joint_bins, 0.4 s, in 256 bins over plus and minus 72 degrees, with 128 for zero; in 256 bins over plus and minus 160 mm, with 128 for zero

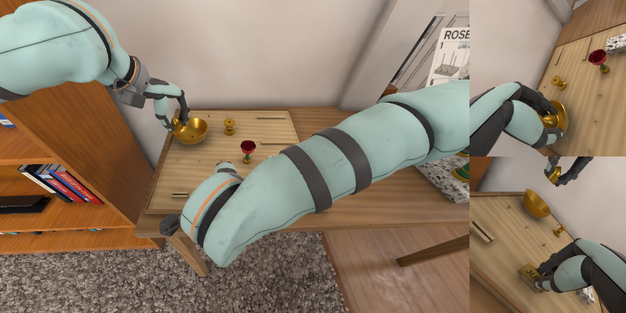R joints 130 39 -91 124 91 -111 153, 522 21 35, 18 0 -98, 98 0 18, 0, tips 12 32 106, 21 45 106, 6 45 106. L joints 116 71 -68 103 109 -78 51, 636 130 130, 0 0 -100, -84 55 0, 18, tips 12 -23 104, 20 -52 105, 6 -54 105. Torso joints 44. Base. Head 0 21. Camera 319 1 368, 67 0 -74, 0 -100 0

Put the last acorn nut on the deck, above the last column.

130 129 129 128 130 128 127 1 129 137 124 127 125 126 127 126 125 128 128 128 128 128 128 128 10 128 128 128 128 128 128 128 128 128 128 128 128 128 128 128
